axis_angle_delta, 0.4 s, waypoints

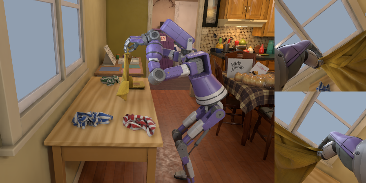R 554 -115 1232, 55 5 -83, 83 7 55, 0, tips 17 44 122, 22 58 125, 4 56 124, -13 53 121. L 553 124 1232, 55 -4 -83, -83 6 -55, 1, tips 16 -42 123, 22 -58 126, 4 -57 125, -12 -52 122. Base. Camera 508 1755 1450, -2 -95 -30, -100 1 2

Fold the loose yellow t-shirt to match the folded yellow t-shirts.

right position: -2.3 -0.8 0.0; rotation: -0.22 0.86 -0.45 1.9; thumb: 0.0 0.8 -0.3; index: -0.1 -0.8 -0.3; middle: 0.0 -0.2 -0.1; ring: 0.0 0.0 0.0
left position: -2.3 0.7 0.0; rotation: 0.01 0.98 0.19 2.2; gripper: 0.0; thumb: 0.1 -1.3 -0.5; index: -0.1 1.1 -0.4; middle: 0.0 0.5 -0.2; ring: 0.0 0.0 0.0
base: 0.0 0.0 0.0
